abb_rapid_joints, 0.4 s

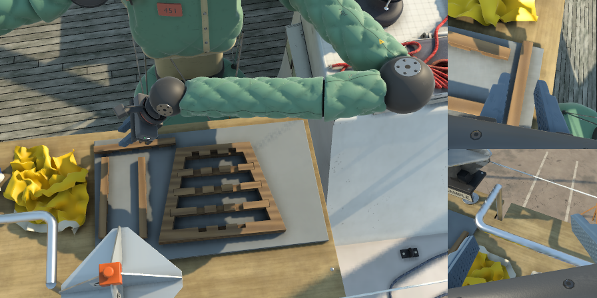R joints 34 75 8 128 -100 82 4, 622 -480 347, 81 19 -56, 41 -86 31, 110. L joints 105 23 -99 129 -95 43 21, 486 -198 91, 0 -62 -79, -100 1 0, 30. Torso joints 451. Camera 1072 -35 1212, -42 7 -91, 13 99 1
T_ROB_R: MoveAbsJ [34.3,75.3,8.1,127.7,-100.2,81.7,4.1], vmax, fine, tool0;
T_ROB_R: g_MoveTo 110.0;
T_ROB_L: MoveAbsJ [105.0,22.9,-98.8,129.3,-94.5,42.6,21.1], vmax, fine, tool0;
T_ROB_L: g_MoveTo 29.9;
Set_torso [450.7];

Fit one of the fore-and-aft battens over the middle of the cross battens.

T_ROB_L: MoveAbsJ [104.7,22.2,-98.8,129.3,-95.7,42.7,22.2], vmax, fine, tool0;
